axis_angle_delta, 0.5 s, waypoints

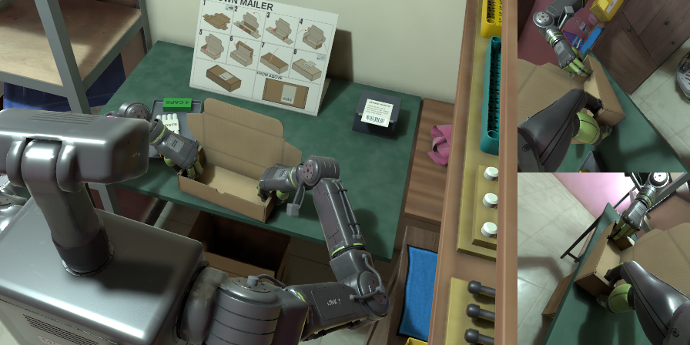R 520 -115 866, 18 2 -98, 12 99 5, 5, tips 14 40 124, 23 60 124, 7 61 125, -10 43 56, -22 41 52. L 519 127 864, 18 -7 -98, 6 100 -6, 5, tips 14 -35 124, 23 -54 124, 6 -55 125, -10 -43 56, -22 -42 51. Base. Camera -268 -336 1889, 63 21 -75, 34 -94 2

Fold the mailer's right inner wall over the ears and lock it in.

right position: 0.5 -0.2 -0.3; rotation: 0.81 0.57 -0.16 0.3; gripper: 0.0; thumb: 0.3 1.7 -0.7; index: -0.1 -0.4 -0.1; middle: -0.1 -0.6 -0.2; ring: 0.0 0.0 0.0; little: 0.0 0.0 -0.1
left position: 0.5 -0.4 -0.2; rotation: -0.33 0.32 -0.89 0.4; gripper: 0.0; thumb: 0.2 -1.6 -0.6; index: -0.2 0.8 -0.3; middle: 0.0 0.6 -0.3; ring: 0.0 0.0 0.0; little: 0.1 0.0 0.1
base: 9.3 -6.2 4.1
